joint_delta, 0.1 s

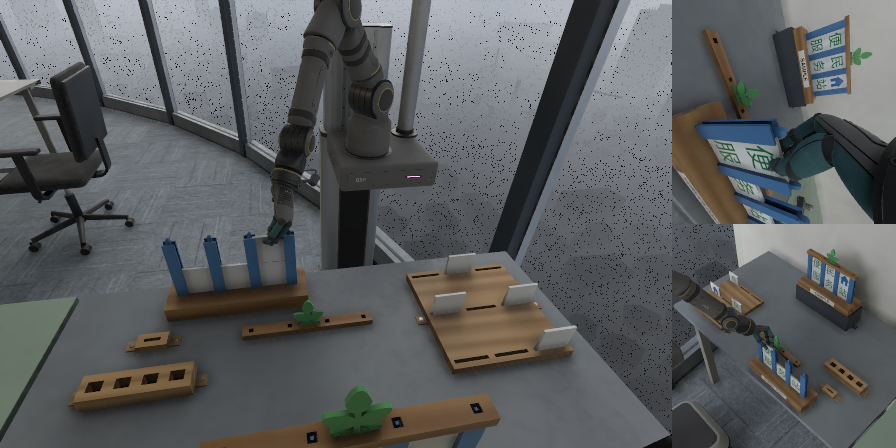R joints 54 27 16 118 -18 -8 -40, 436 -300 170, 1 -50 -87, 100 9 -4, 2, tips 13 30 105, 19 44 105, 3 44 105. Torso joints 586. Base. Camera 1049 -266 625, -81 14 -57, 16 99 2

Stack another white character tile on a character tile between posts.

R500496501502501502501501t500499500i500501500m500501500 B500500500
